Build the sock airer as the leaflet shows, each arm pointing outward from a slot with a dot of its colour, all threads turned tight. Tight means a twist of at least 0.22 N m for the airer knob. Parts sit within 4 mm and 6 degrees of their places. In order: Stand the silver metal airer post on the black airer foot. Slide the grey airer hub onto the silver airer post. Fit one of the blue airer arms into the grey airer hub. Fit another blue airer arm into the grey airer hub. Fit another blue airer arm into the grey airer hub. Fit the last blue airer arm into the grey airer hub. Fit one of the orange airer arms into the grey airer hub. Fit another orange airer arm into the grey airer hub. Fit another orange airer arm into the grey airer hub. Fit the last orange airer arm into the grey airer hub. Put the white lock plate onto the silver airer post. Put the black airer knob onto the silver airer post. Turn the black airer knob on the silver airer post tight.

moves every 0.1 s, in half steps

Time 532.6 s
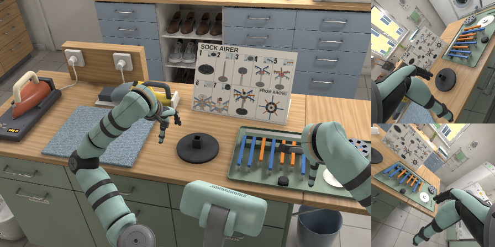C539 R569664407500600500552500585081t513490603i518589604m503590605e598659338 L474682470500600500448500415080t513510603i518411604m503410605e408689446

R501498497 L501496497
R499492496 L499492496
R497482493502500499500e495484493 L498482494e497482493
R496468491e492468486 L497468493502500499500e490464487
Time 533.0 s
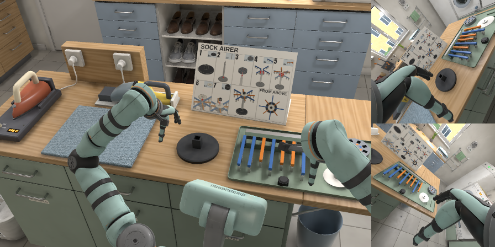C539 R569662407500600500552500585081t513490603i518589604m503590605e597657337 L474679470500600500448500415080t513510603i518411604m503410605e407687445

R496458489e491454484 L496454489e489452483
R496452491e490448485 L496450491502500499500e494446485
R500446496e487446488 L500444496e497444488
R502446499e486448491 L502446499e500444489
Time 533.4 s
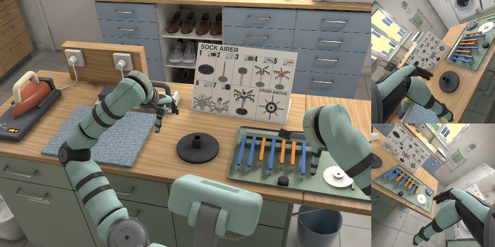C539 R568651405500600501552499585081t513490603i518589604m503590605e594645333 L473668468501600501447501415080t513510603i518411604m503410605e405675441

R503454501502500499500e490452491 L502454499e498450490
R502458499e492454490 L501456497e496452489
R500460496e493456492 L500460496e496454489
R499460496e493458494 L500460496e496456491
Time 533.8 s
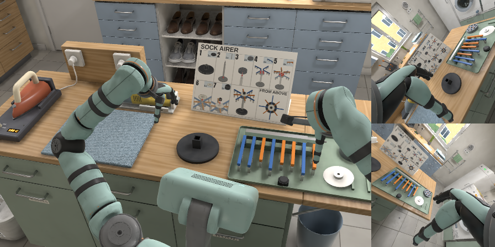C539 R568642405501600501552499585081t513490603i518589604m503590605e592635330 L473659468501600501448501415080t513510603i518411604m503410605e404664438

R499458498e491456495 L501456497e499454492
R502460499e493456492 L501458497e499454492
R502460499e493456494 L502460499e499456492
R501458497500500500500e491456495 L502458499e499454492
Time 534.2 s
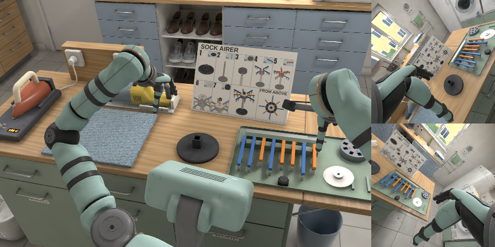C539 R568633406501600501552499585081t513490603i518589604m503590605e590625328 L473650469501600501448501415080t513510603i518411604m503410605e404654436

R501460497e491458495 L499458498e499456492
R502462499e492460497 L499460498e500458494
R502460499e492460497 L502460499e502458493
R502462499e492460497 L502462499e502458493
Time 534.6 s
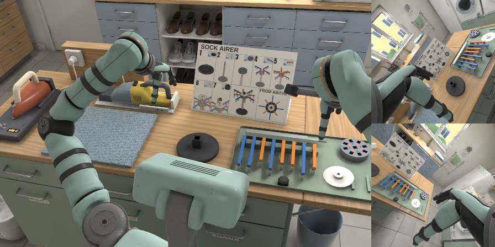C539 R568624406501600501552499585081t513490603i518589604m503590605e588615327 L473642469501600501448501415080t513510603i518411604m503410605e403644434

R502464499500500500500e495460498 L501462497500500500500e500460496
R502462499e493458498 L502460499e502456495
R502464499e495460498 L502464499e500456494
R502474499e499466496 L502474499e498464494
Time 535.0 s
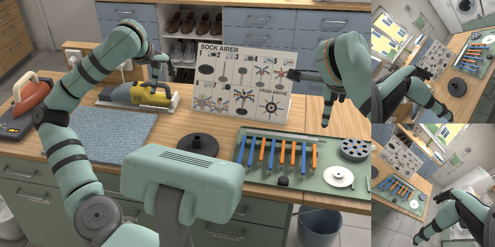C539 R568617407501600501552499585081t513490603i518589604m503590605e586606326 L473634470501600500448501415080t513510603i518411604m503410605e403634432

R502486499499500503500e500478500 L502486499500500500500e499478498
hold
R502498499500500500500
hold
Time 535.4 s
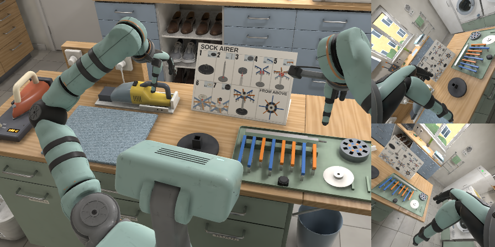C539 R569617407500600500552500585081t513490603i518589604m503590605e587603326 L474634470500600500448500415080t513510603i518411604m503410605e402632432

L500494496500500500500
hold
L498494494 B501501500
L499494496 B506506501
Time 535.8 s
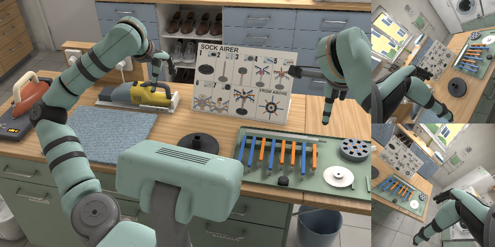C539 R569616407500600500552500585081t513490603i518589604m503590605e586603326 L474634470500600500448500415080t513510603i518411604m503410605e402632432

B513514502
B521522503
B528530503
B534536504
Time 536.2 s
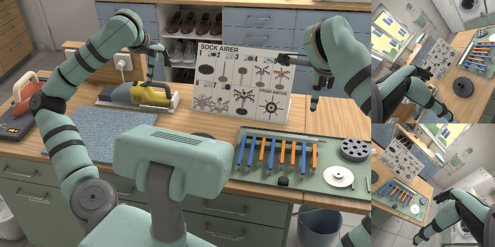C539 R564616422500600500552500586081t513490603i518589604m503590605e583603339 L469634484500600500448500414080t513510603i518411604m503410605e399632444

B539541505
B542545505
B544547506
B544547506
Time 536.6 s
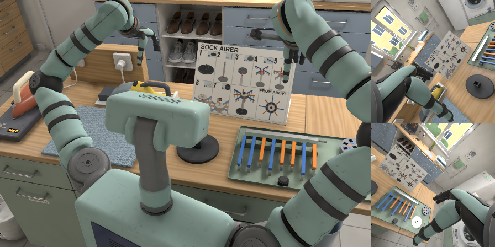C539 R555617451500600500550500587081t513490603i518589604m503590605e576603366 L459634511500600500450500413080t513510603i518411604m503410605e390632468

B543546506
B541544505
B538540505
B533535504
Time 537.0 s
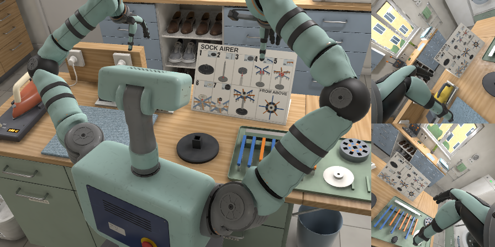C539 R546617477500600500549500587081t513490603i518589604m503590605e568603393 L448634536501600500451500413080t513510603i518411604m503410605e380632492

B527529503
B520521502
B512512502
hold
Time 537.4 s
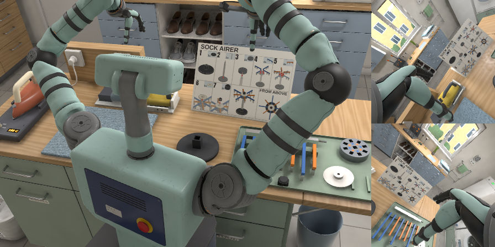C539 R542617488500600500548500588081t513490603i518589604m503590605e565603406 L444634546501600499452500412080t513510603i518411604m503410605e376631504

hold
hold
hold
hold
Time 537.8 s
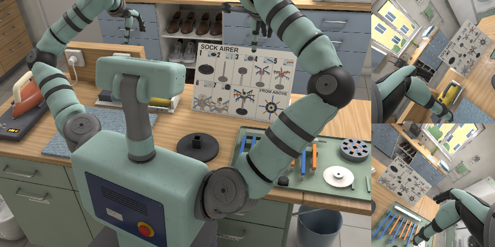C539 R543616486500600500548500588081t513490603i518589604m503590605e564603406 L445633544500600500452500412080t513510603i518411604m503410605e376632504

hold
hold
hold
hold
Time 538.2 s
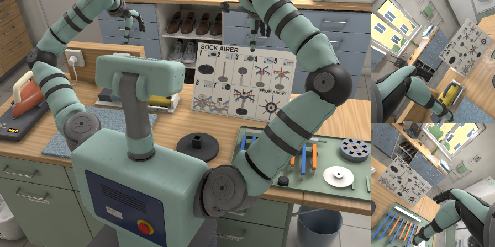C539 R543616487500600500548500588081t513490603i518589604m503590605e564603407 L445634546500600500452500412080t513510603i518411604m503410605e376632504

hold
E498503
E484520
E463546
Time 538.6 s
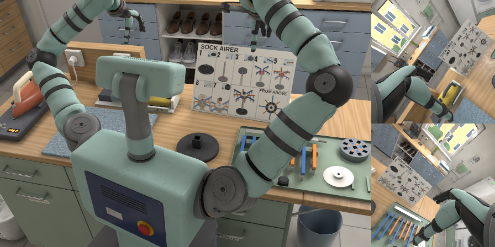C539 R543616487500600500548500588081t513490603i518589604m503590605e564603407 L445634545500600500452500412080t513510603i518411604m503410605e376632504

E447568
E445570
E461550
hold
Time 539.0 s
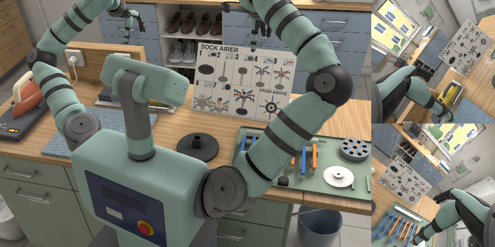C539 R543616487500600500548500588081t513490603i518589604m503590605e564603406 L445634545500600500452500412080t513510603i518411604m503410605e376632504

hold
hold
hold
hold
hold
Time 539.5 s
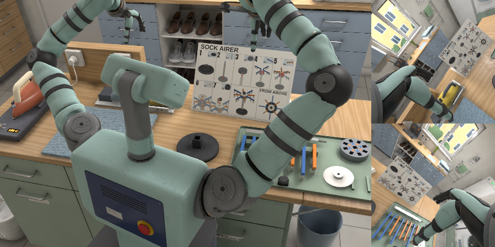C539 R543616487500600500548500588081t513490603i518589604m503590605e564603407 L445634545500600500452500412080t513510603i518411604m503410605e376632504

hold
R497502499499500503500
R491516511501500512500
R481534525501498523500e511516517
R468550536501500538500e514522522
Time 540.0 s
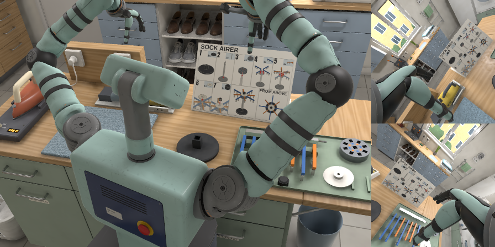C539 R540621490491600500547505588081t513490603i518589604m503590605e566605409 L445634545500600500452500412080t513510603i518411604m503410605e376632504

R453564546501504555500e520532530
R439576553500508572500e526544535
R427576553495516590500e533556538
R423568554488528609500e536568539
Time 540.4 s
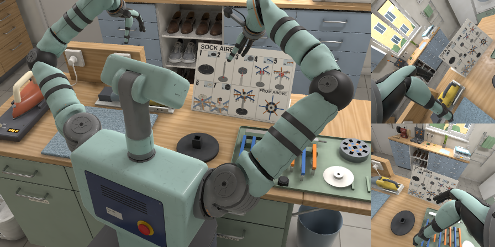C539 R525636502443582500544531584081t513490603i518589604m503590605e571614416 L445634545500600500452500412080t513510603i518411604m503410605e376632504

R430556557480542624500e537578538
R447544562467556635500e538588535
R476534569456566643500e538596528
R517540575444576646500e535600520
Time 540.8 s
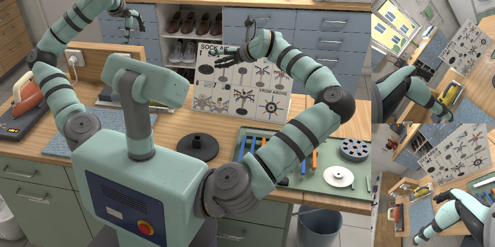C539 R512644517403502523515582555081t513490603i518589604m503590605e578631424 L445634545500600500452500412080t513510603i518411604m503410605e376632504

R554560577434582645500e531602513
R584590572427584640500e527602504
R603620557425584632500
R607644534426580619500
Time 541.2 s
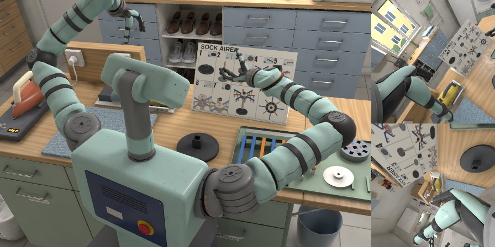C539 R530662535467457584444580519081t513490603i518589604m503590605e584652425 L445634545500600500452500412080t513510603i518411604m503410605e375632504

R597658508430574604500
R580654487439568589500
R560638474448558570500
R539610469458546552500
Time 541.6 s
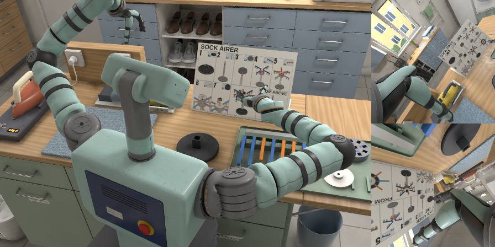C539 R550696535530502595412540527081t513490603i518589604m503590605e586668422 L445634545500600500452500412080t513510603i518411604m503410605e375631504

R524574474472532533500
R512538485485516517500
R504512492
hold
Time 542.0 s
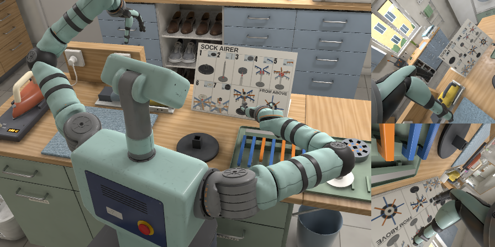C539 R554708531542521588411529535081t513490603i518589604m503590605e586671421 L445634545500600500452500412080t513510603i518411604m503410605e375631504

hold
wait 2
R499494498
R499494496
R499494496
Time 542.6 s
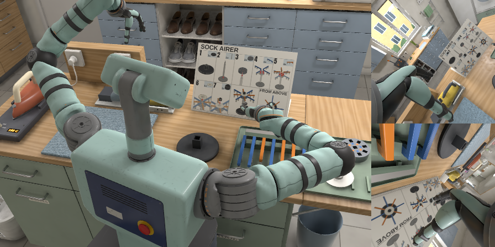C539 R554707531542521588411530535081t513490603i518589604m503590605e586671421 L445634545500600500452500412080t513510603i518411604m503410605e376631504

hold
hold
hold
R507496500499506506500
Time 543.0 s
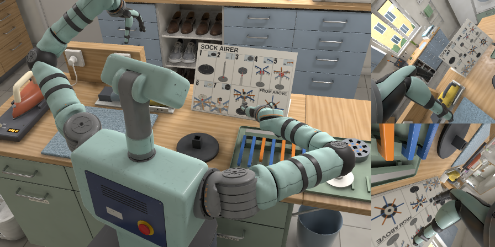C539 R554707531543521588411529536081t513490603i518589604m503590605e586671421 L445634545500600500452500412080t513510603i518411604m503410605e376631504

R526496507494524521500
R550496514489548545500
R574502513483572572500
R583512502480590593500e487532516
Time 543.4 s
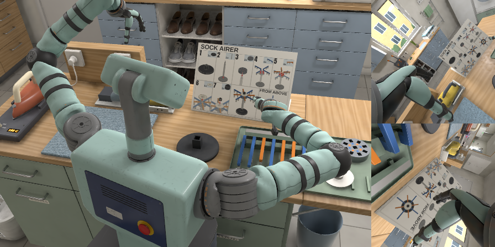C539 R568709533560552562428501569081t513490603i518589604m503590605e585674423 L445634545500600500452500412080t513510603i518411604m503410605e376631504

R578524487477600607500e485540517
R563532472475602610500e482540517
R540536463475596603500e481538515
R522532461475582589500e483532514
